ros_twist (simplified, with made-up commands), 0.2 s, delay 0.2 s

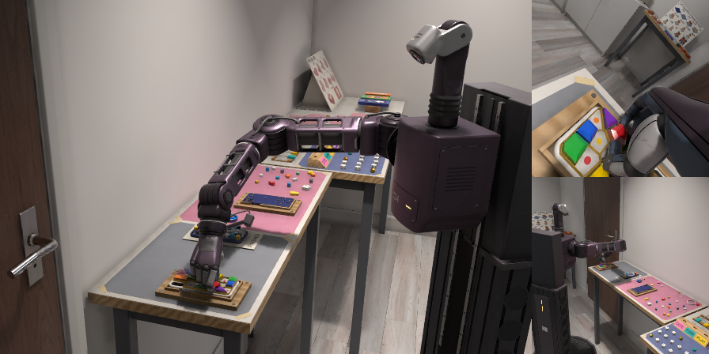R 541 -29 844, 0 0 -100, 36 93 0, 10, tips 14 22 90, 15 54 92, 6 36 60, -8 34 53, -18 33 48. Base. Camera 703 1043 1500, -23 -91 -34, -97 24 3

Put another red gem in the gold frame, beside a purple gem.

twist: {linear: {x: 0.000, y: 0.000, z: 0.000}, angular: {x: 0.00, y: 0.00, z: 0.00}}
gripper: {position: 0.012}
thumb: {thumb_x: 0.000, thumb_y: -0.012, thumb_z: 0.001}
index: {index_x: 0.000, index_y: 0.017, index_z: 0.002}
middle: {middle_x: 0.000, middle_y: 0.000, middle_z: 0.000}
ring: {ring_x: 0.000, ring_y: 0.000, ring_z: 0.000}
little: {little_x: 0.000, little_y: 0.000, little_z: 0.000}
cmd_vel: {linear: {x: 0.000, y: 0.000}, angular: {z: 0.00}}
